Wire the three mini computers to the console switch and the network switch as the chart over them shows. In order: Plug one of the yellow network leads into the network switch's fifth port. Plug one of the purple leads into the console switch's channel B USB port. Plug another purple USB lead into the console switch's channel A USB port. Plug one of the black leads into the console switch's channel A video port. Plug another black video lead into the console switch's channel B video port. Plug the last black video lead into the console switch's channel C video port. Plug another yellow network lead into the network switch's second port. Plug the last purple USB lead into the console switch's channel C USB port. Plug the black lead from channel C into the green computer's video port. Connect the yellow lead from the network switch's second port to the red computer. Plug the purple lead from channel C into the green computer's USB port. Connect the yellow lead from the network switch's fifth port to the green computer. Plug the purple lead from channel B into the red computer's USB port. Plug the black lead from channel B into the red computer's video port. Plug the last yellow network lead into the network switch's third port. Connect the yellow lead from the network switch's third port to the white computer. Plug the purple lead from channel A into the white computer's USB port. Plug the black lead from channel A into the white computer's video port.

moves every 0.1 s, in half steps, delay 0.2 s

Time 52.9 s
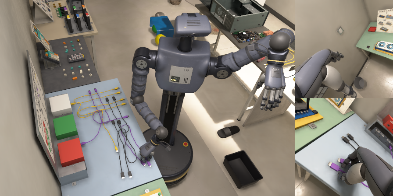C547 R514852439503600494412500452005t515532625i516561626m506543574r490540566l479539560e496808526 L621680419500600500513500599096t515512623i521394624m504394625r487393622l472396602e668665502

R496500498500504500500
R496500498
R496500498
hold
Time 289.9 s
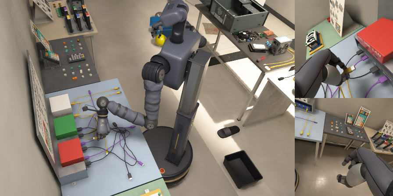C547 R532782673498598480400500509016t515525625i515569626m507543574r490540566l478539560e616775649 L439821458478597494473500596001t515465625i516442627m507455563r490457556l478458551e517805477

L443512484494488498500t502478492i504523491e440504539
L449510484494490498500e445500534
L461506486e459498522
L474504489498498500500
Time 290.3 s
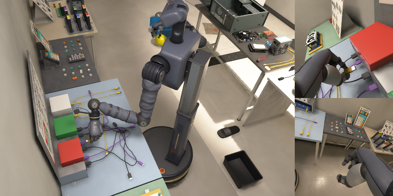C547 R531782673499598480400500509016t515525625i515569626m507543574r490540566l478539560e616775649 L427823454481597488465505594001t516464624i519442627m507455563r490457556l478458551e503805485

L484502493
L492500496t504480492
hold
hold
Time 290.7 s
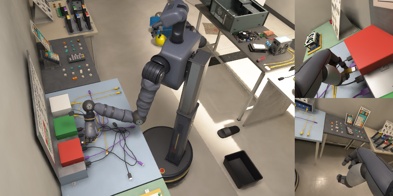C547 R532782673498598480400500509016t515525625i515569626m507543574r490540566l478539560e616775649 L422824453481597487464506593001t515464624i519442627m507455563r490457556l478458551e499805486

L500500500
Lt505479492
hold
hold
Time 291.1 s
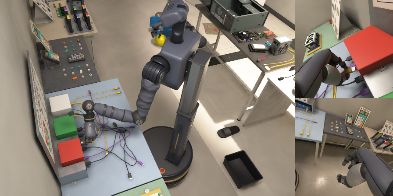C547 R532782673498598480400500509016t515525625i515569626m507543574r490540566l478539560e616775649 L422824453481597487464506593001t515464624i519442627m507455563r490457556l478458551e499805486

hold
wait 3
Lt505479492
hold
hold
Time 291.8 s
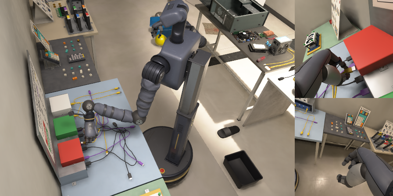C547 R532782673498598480400500509016t515525625i515569626m507543574r490540566l478539560e616775649 L422824453481597487464506593001t517464624i519442627m507455563r490457556l478458551e499805486

hold
hold
hold
hold
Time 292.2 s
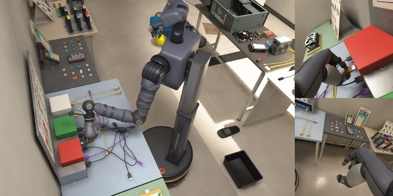C547 R532782673498598480400500509016t515525625i515569626m507543574r490540566l478539560e616775649 L422824453481597487464506593001t518465625i519442627m507455563r490457556l478458551e499805486

hold
hold
hold
hold
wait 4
